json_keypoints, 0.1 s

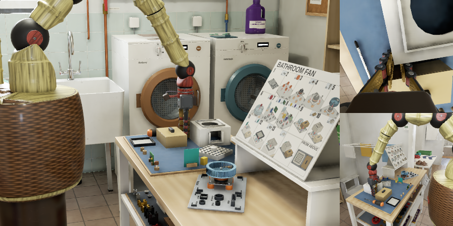R 653 -98 30, 0 0 -100, -50 -87 0, 14. Base. Camera -640 -1631 616, 60 76 -24, 78 -62 0
{"arm": {"points": [652.7, -97.8, 149.7, 661.4, -83.3, 29.7, 644.6, -112.5, 29.7]}, "base": [0.0, 0.0, 0.000]}

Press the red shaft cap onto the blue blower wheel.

{"arm": {"points": [652.9, -97.6, 150.0, 660.2, -85.8, 30.0, 646.6, -109.4, 29.9]}}
